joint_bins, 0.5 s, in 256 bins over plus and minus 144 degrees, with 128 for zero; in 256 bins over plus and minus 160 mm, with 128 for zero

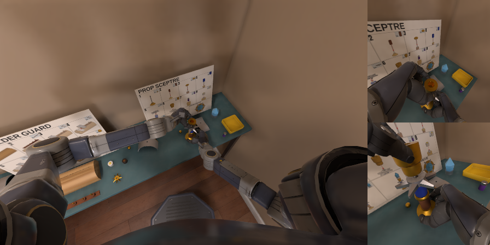R joints 90 19 -132 75 -53 -28 145, 474 -100 815, 46 56 -70, 78 -63 1, 28, tips 20 18 125, 18 78 125, 7 45 63, -10 41 57, -22 41 52. L joints 29 53 -105 89 15 -33 104, 477 -93 972, -4 -66 -75, -100 7 0, 21, tips 15 -22 124, 15 -70 125, 6 -45 63, -10 -42 56, -22 -42 51. Torso joints 726. Base. Camera 98 -9 1574, 53 -7 -84, -12 -99 0

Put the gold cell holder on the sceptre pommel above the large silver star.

128 128 128 128 128 128 128 35 128 128 128 128 128 128 128 128 128 127 129 127 128 128 128 128 128 128 128 128 128 128 15 128 128 128 128 128 128 128 128 128 128 128 128 128 128 128 127 128 128 128
